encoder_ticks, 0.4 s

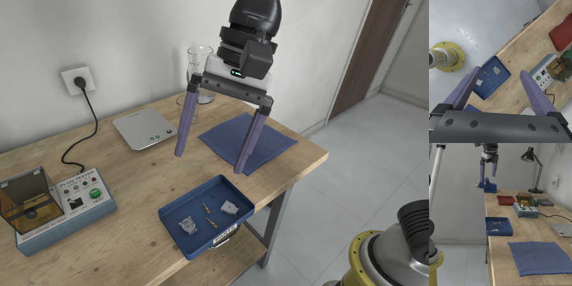R joints -37 0 8 84 18 75 78, 273 298 278, -1 37 -93, 69 67 26, 80. Camera 67 448 516, 61 -47 -64, -61 -79 0
1623,2052,2137,3007,2253,2905,2940,80

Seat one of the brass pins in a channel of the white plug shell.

1621,2046,2143,3015,2247,2892,2901,76
